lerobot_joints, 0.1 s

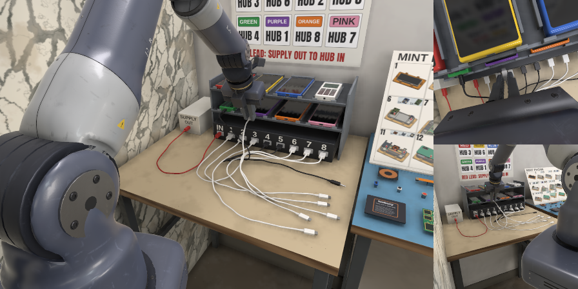R joints 20 52 74 -5 30 9, 636 -220 118, 37 -18 -91, -43 -91 0, 11. Torso joints 520. Base. Camera -161 -204 471, 87 10 -49, 7 -100 -7
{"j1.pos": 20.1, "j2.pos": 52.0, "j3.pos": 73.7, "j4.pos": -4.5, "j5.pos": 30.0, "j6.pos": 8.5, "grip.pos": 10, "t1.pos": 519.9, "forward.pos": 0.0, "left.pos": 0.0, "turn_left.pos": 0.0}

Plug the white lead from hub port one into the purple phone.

{"j1.pos": 20.1, "j2.pos": 52.2, "j3.pos": 73.3, "j4.pos": -4.6, "j5.pos": 30.2, "j6.pos": 8.6, "grip.pos": 0, "t1.pos": 519.9, "forward.pos": 0.0, "left.pos": 0.0, "turn_left.pos": 0.0}
